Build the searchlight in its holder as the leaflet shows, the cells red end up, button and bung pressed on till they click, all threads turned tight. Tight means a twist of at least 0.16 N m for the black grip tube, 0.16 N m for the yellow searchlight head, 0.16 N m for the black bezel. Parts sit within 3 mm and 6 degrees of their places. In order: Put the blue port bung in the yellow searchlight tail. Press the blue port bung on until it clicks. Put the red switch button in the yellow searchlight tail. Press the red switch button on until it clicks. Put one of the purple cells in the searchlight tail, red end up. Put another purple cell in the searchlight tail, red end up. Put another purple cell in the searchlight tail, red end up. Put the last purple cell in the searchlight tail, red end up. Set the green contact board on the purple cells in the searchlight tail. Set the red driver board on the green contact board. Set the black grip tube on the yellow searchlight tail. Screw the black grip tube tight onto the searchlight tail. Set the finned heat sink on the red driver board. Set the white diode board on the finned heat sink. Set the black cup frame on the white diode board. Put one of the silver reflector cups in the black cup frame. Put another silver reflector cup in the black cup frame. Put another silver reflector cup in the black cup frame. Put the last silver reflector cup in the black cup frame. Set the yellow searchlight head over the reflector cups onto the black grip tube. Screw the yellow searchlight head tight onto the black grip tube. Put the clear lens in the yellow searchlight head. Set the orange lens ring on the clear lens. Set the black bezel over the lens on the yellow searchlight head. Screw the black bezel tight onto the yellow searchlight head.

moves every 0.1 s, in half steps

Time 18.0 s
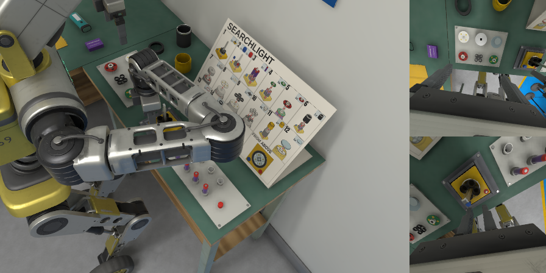C555 R474695394500600500528500404027e518633338 L443664454500600500550500413110e387621498

R560504417500488500500
R565506420500486500500
R569504422500486500500e479498378
R571504423498486499500
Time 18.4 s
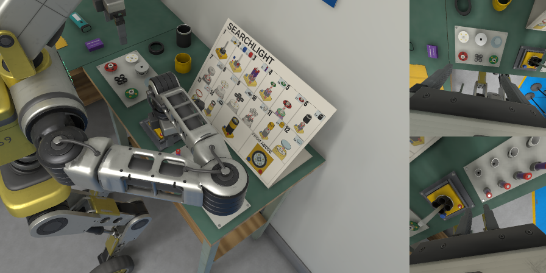C555 R488696376500600501538501407027e516634310 L443664454500600500550500413110e387621498

R571504423498486499500
R571504423500486500500
R570504424500486500500
R570504424498486499500
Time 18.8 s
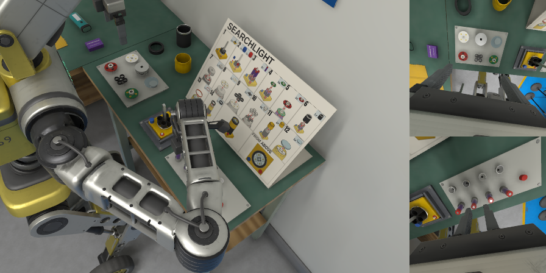C555 R503696359500600501547501412027e505635287 L443664454500600500550500413110e387621498

R571504423498486499500
R568506423498486499500
R564510430498488499500
R557518438500488500500
